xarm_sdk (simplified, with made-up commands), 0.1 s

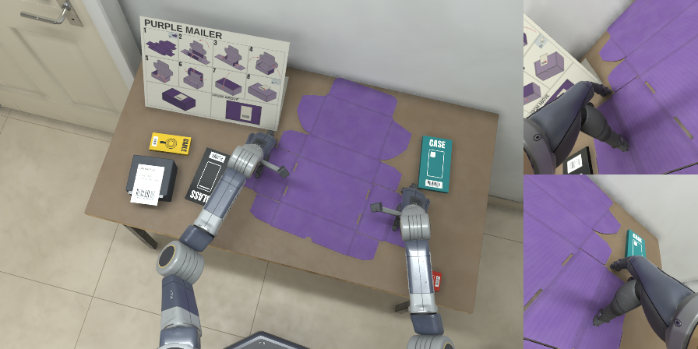R 687 -180 796, -5 0 -100, 100 -5 -5, 96, tips 15 -12 123, 24 105 124, 6 110 124, -10 40 66, -21 39 60. L 706 244 797, -5 0 -100, -100 5 5, 96, tips 15 12 123, 24 -105 124, 7 -110 125, -10 -40 66, -21 -39 60. Base. Camera 191 60 2279, 30 11 -95, 33 -94 -1
right.set_servo_cartesian([686.8, -179.9, 796.2, -177.3, -0.1, 87.3])
right.set_gripper_position(850)
right.move_thumb(15.1, -12.3, 123.0)
right.move_index(23.9, 105.4, 124.3)
right.move_middle(6.1, 109.8, 124.4)
right.move_ring(-10.0, 39.8, 66.4)
right.move_little(-21.0, 38.5, 60.0)
left.set_servo_cartesian([706.4, 244.0, 796.6, 177.4, -0.1, -92.9])
left.set_gripper_position(850)
left.move_thumb(15.1, 12.3, 123.0)
left.move_index(23.9, -105.4, 124.3)
left.move_middle(6.5, -110.1, 125.0)
left.move_ring(-10.1, -39.9, 66.4)
left.move_little(-21.0, -38.6, 60.0)
base.move(0.0, 0.0, 0.0)

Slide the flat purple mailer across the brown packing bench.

right.set_servo_cartesian([663.5, -177.7, 793.5, -176.6, -0.4, 87.8])
right.move_thumb(14.9, -12.0, 123.1)
right.move_index(23.6, 105.5, 124.3)
right.move_middle(7.1, 107.0, 125.2)
right.move_ring(-10.3, 39.9, 67.1)
right.move_little(-21.0, 38.4, 60.2)
left.set_servo_cartesian([677.0, 245.2, 792.9, 176.2, 0.0, -91.9])
left.move_thumb(15.0, 12.0, 123.1)
left.move_index(24.0, -105.4, 124.3)
left.move_middle(6.5, -106.1, 126.0)
left.move_ring(-10.6, -40.1, 67.1)
left.move_little(-21.0, -38.4, 60.2)
base.move(0.1, -0.1, 0.0)
